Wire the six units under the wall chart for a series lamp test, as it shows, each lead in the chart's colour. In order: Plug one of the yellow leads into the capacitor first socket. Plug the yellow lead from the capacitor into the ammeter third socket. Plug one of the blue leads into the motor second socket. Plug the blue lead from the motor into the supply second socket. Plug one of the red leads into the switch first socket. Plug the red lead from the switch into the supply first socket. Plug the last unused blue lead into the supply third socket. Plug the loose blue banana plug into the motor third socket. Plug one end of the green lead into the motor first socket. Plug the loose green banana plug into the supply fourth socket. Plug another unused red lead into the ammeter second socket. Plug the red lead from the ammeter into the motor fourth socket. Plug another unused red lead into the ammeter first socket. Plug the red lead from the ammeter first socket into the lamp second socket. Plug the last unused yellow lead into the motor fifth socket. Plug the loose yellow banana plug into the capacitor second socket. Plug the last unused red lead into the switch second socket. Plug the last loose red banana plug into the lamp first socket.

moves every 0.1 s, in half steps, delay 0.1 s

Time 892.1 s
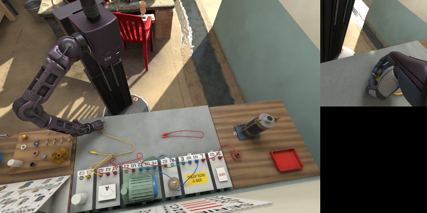C563 R404756340491599511579500561017t514519590i515559592m506537559r492534552l482534546e365653322

Ri499503499m499500503r500499502
Rr500500503l501499503
Rm500500502
R500496502m500500501r500500501l500500501
R500494502l500500501
R502488500
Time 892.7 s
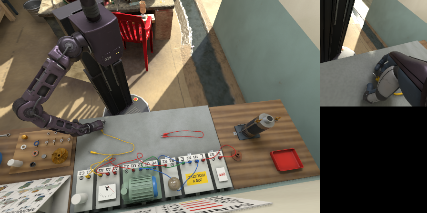C563 R404756340491599511579500561021t514516590i514562591m505537562r492533555l482533549e364652322

R504482500502500500500
R510478492506500504500
R517476479510500510500r500501501
R527478467519498515500e529502485
R534482460523500517500e537512484
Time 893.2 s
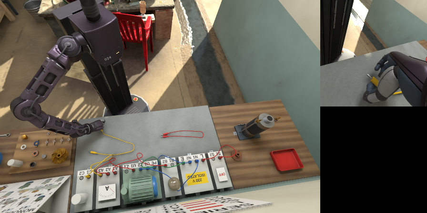C563 R406751337487598517579500561021t514516590i514562591m505537562r492534555l482533550e367650320

R530486465521500517500
R523490473515500513500
R513494485508500508500
hold
hold
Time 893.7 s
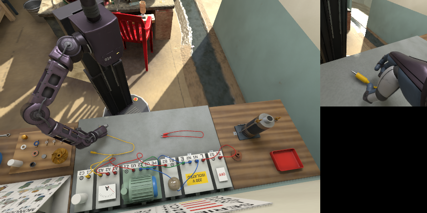C563 R411748331476592530579500561021t514516590i514562591m505537562r492534556l482533550e374653318

hold
R494508510502504502500t500505500i500495500
R489516519506510504500
R487524521506512504500
R487528521506512504500i501496500
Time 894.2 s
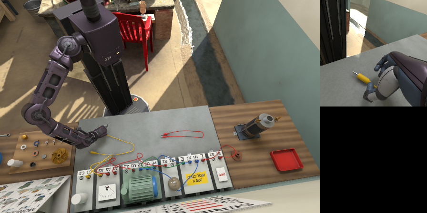C563 R410750333476591534582500558015t514520590i514558591m505537562r492534556l482533550e374655318

R493524514504508504500t501502500i501496500
R496518508502506502500t500498500i500496500
R500512504t500496500i500496500
R500508504i500496500
Ri501495500
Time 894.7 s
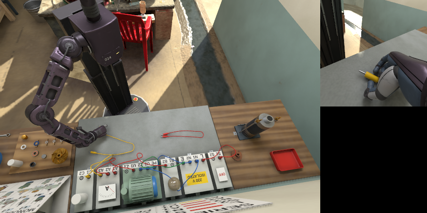C563 R408756335477590537585500553014t514519590i515553591m505537562r492534556l482533550e375659319

Ri501495500
Ri501495500
Ri500495500
Ri500495500
Ri500495500
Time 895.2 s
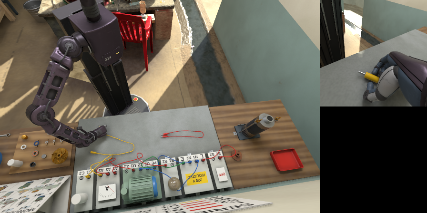C563 R408756335477590537585500553012t514517590i516546592m505537562r492534556l482533550e375659319

Rt500504499i500498498r500500499
Rt501514496i502490493m500500498r500500498l500500498
Rt500505500i500499500m500500501r499500500l500499500
Ri500500501m500500501
Rt501510496i502489493m500500499r500500499l500500499
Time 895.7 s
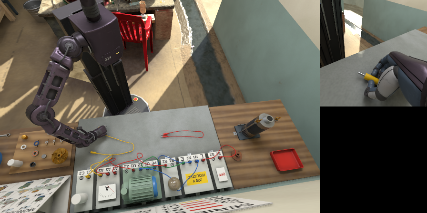C563 R408756335477590537585500553005t514523590i516543591m505536562r492534555l482533549e375659319

Rt502520489i505481483m500500497r500500497
Rt503525485i506478477l501500498
Rm500500497r500500498l501501498
Rt503526483i507475474m500500497r500500498
Rr500500498l501500498
